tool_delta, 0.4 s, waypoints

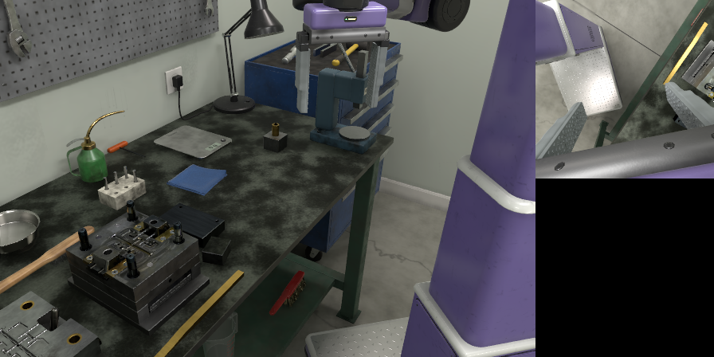R 112 277 714, 1 100 0, -98 0 -20, 102. Camera 734, 1 51 86, 100 -1 0

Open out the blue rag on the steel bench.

R373550586499499523457
